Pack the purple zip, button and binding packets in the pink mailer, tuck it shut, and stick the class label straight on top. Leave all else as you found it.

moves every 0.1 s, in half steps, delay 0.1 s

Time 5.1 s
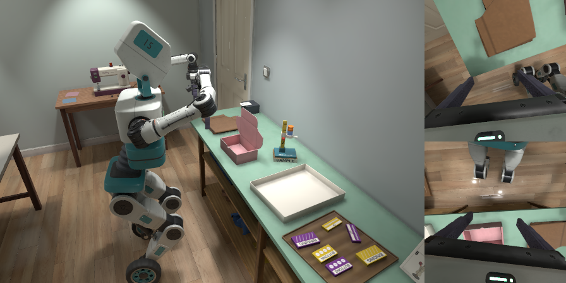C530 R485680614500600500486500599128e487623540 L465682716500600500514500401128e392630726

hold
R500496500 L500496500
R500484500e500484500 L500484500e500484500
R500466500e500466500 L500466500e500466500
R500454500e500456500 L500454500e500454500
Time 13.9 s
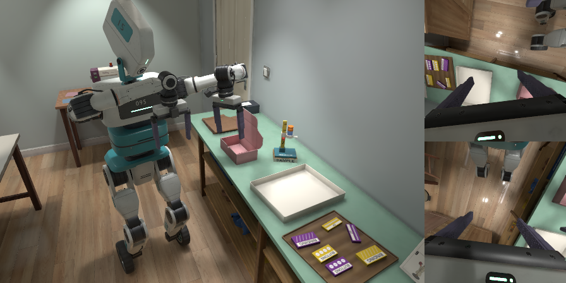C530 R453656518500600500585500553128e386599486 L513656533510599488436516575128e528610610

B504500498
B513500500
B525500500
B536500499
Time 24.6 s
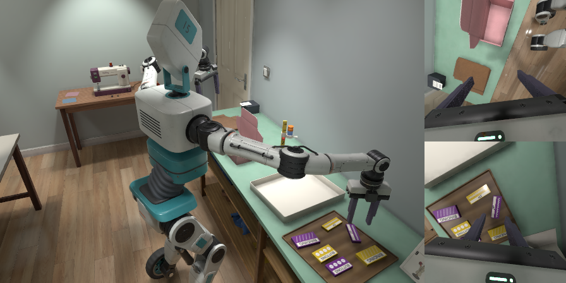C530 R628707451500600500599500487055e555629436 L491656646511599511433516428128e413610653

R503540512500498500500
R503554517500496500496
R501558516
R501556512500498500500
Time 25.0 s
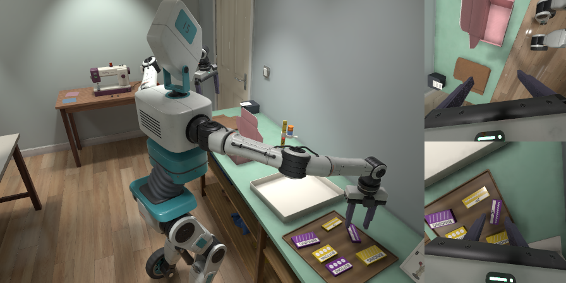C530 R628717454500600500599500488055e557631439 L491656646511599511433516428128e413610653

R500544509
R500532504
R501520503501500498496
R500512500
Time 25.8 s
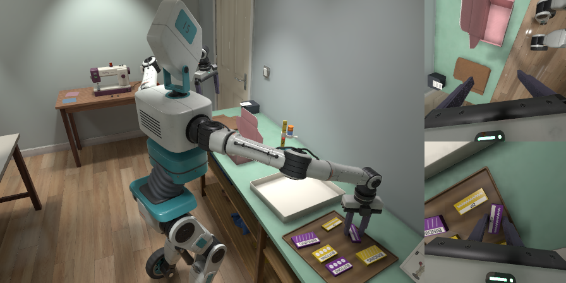C530 R628727455500600500599500489043e559634442 L491656647511599511433516428128e413610653

hold
R500500500500500500496
hold
R498500499500500500496
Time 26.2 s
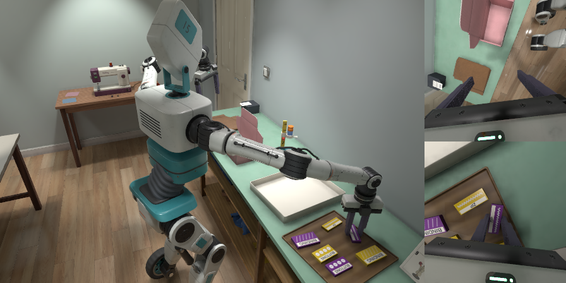C530 R628727455500600500599500489035e559634442 L491656646511599511433516428128e413610653

hold
R500500500500500500496
hold
R500500500500500500496
R500500500
R500500500500500500505
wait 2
R499490502
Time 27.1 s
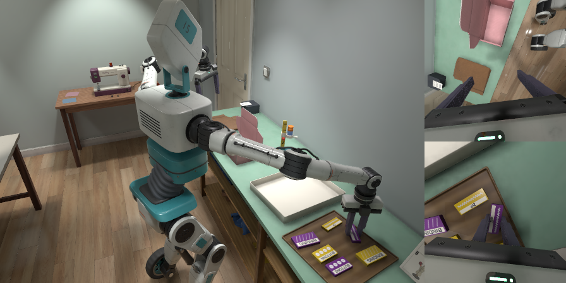C530 R628727455500600500599500489031e559634442 L491656646511599511433516428128e413610653

R496480505
R488468516500498500500
R476458533500496500500
R457458553500494500500
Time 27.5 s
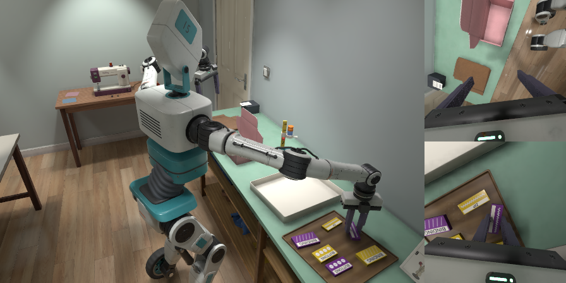C530 R627723457500600500599500490031e557633440 L491656646511599511433516428128e413610653

R445464569500492500500
R438468579501492503500
R435472584501492503500
R434476584501490503500
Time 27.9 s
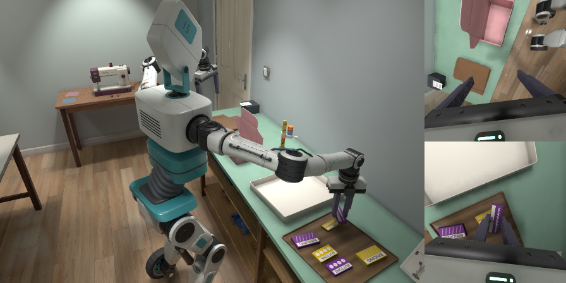C530 R616714471501600500600499495031e553630433 L491656646511599511433516428128e413610653

R433480585502490501500e503490504 Le500502500
R433488585502490501500
R432492587501490503500
R430496586499490502500
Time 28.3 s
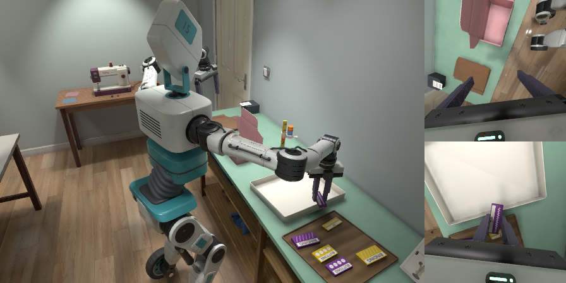C530 R602710489501600500600499502031e553629433 L491656646511599511433516428128e413611653

R432496587500490500500
R432496587502492501500
R432498587501492503500
R433498585501490503500e531490555
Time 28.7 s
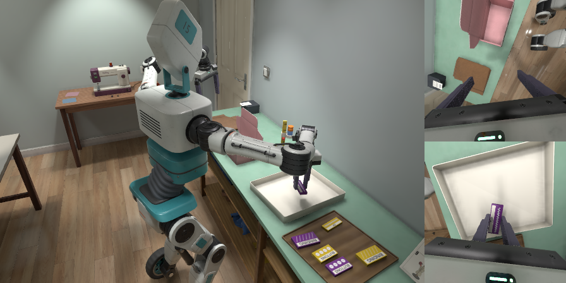C530 R586709508501600500600499509031e558628440 L491656646511599511433516428128e413611653

R432496587502490501500e532484564
R432496587502490501500e531488570
R433496585500490500500
R433496585502490501500
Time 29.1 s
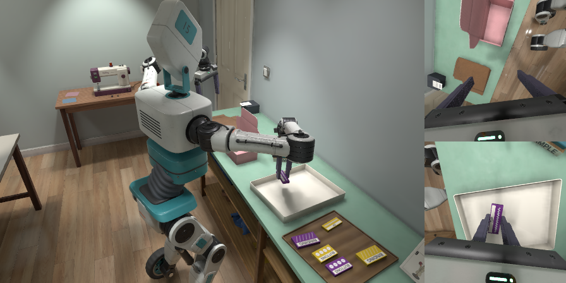C530 R571708527500600500599500517031e565626454 L491656646511599511433516428128e413611653

R434498588502490501500
R434498588502492501500
R435496589500492500500
R438496588500490500500e503492601
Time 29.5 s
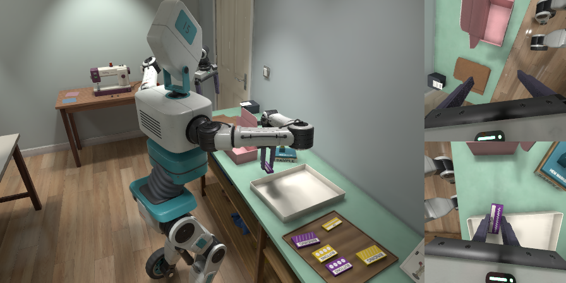C530 R557708547500600500597500523031e570625474 L491656646511599511433516428128e413611653

R441498591502490501500
R446498594502490501500
R450498596502490501500
R453498597502490501500
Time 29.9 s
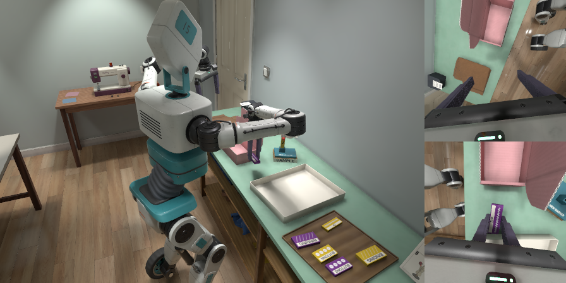C530 R544707567500600499595500531031e569625498 L491656646511599511433516428128e413611653

R457500599503492499500
R461500601503492499500
R463500600
R467500597503496499500
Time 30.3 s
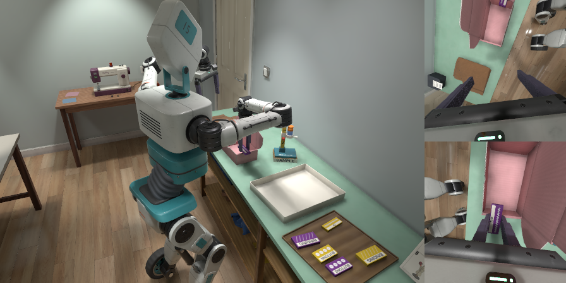C530 R534707588500600499593501537031e561627520 L491656646511599511433516428128e413611653

R470500590
R479500567
R487498545
R498498523
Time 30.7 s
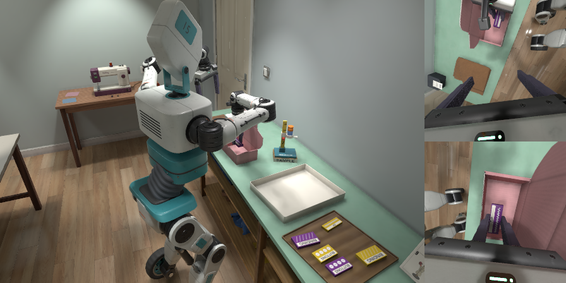C530 R527707607500600499592500538031e549629536 L491656647511599511433516428128e413611653

R501500507500500500500
hold
hold
hold
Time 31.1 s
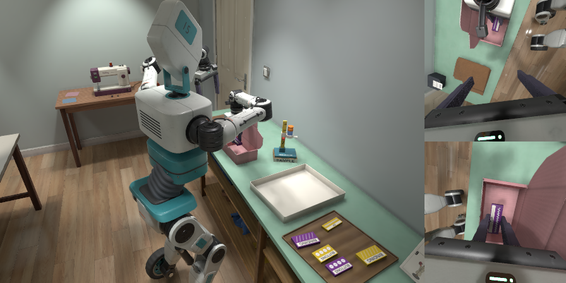C530 R526707610500600500592500539031e547630538 L491656646511599511433516428128e413611653

hold
R503510499
R502522501
R501540503
R501556503
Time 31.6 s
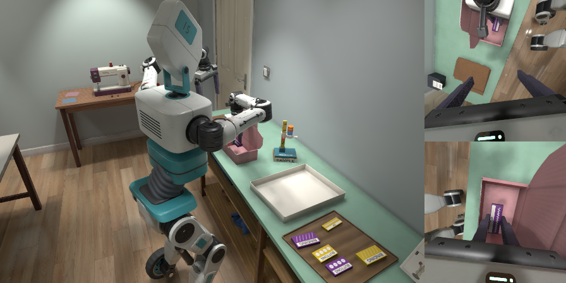C530 R527710610500600500592500538031e547631538 L491656646511599511433516428128e413611653

R504560502
R503558504
R501546503
R502532501
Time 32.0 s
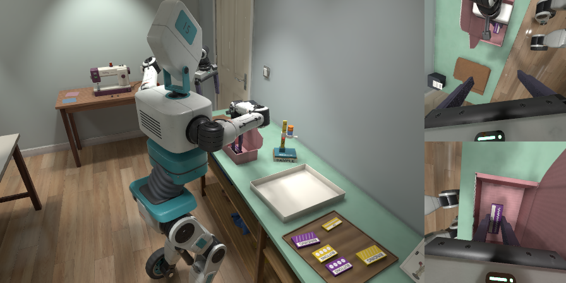C530 R527723611500600500592500538031e545638540 L491656646511599511433516428128e413611653

R500520500
R500512500500500500510
R500504500500500500509
hold
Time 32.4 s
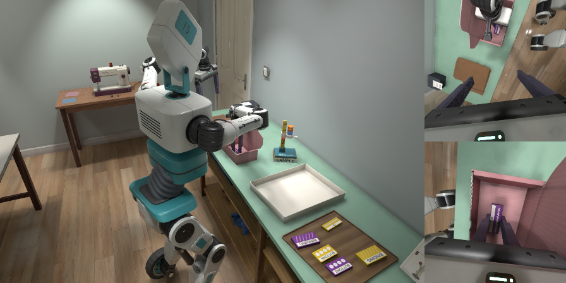C530 R527727611500600500592500539031e544641540 L491656646511599511433516428128e413611653

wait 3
R500500500
hold
hold
R500484500
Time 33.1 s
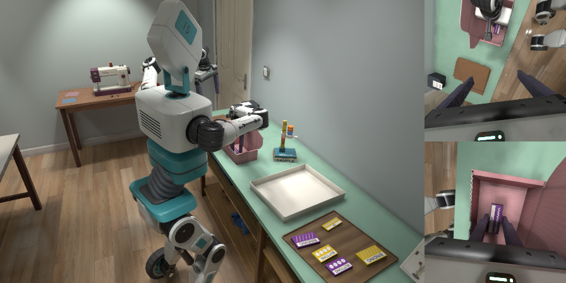C530 R527727611500600500592500539040e544641540 L491656646511599511433516428128e413611653

R501464498500500500525
R503440495500502500500
R505426485500504500500
R512432461500510500500
